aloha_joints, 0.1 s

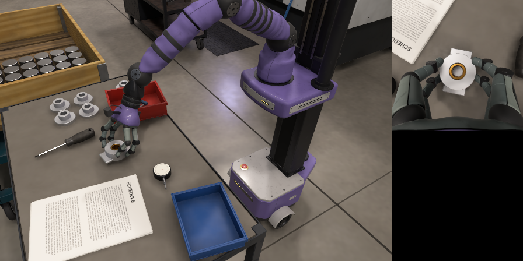R joints -12 53 -18 81 -117 -26 -159, 774 58 871, 52 20 -83, 36 -93 0, 52, tips 19 -34 146, 18 34 146, -18 37 146, -18 -37 146. Torso joints 523. Camera 908 806 1555, -38 -66 -65, -86 50 0
[-0.202, 0.920, -0.310, 1.414, -2.047, -0.456, -2.781, 0.41, 0.019, -0.034, 0.146, 0.018, 0.034, 0.146, -0.018, 0.037, 0.146, -0.018, -0.037, 0.146, 0.523]

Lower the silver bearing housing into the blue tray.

[-0.237, 0.880, -0.341, 1.430, -2.068, -0.473, -2.728, 0.30, 0.018, -0.010, 0.139, 0.018, 0.000, 0.134, -0.018, 0.000, 0.135, -0.018, 0.000, 0.135, 0.523]
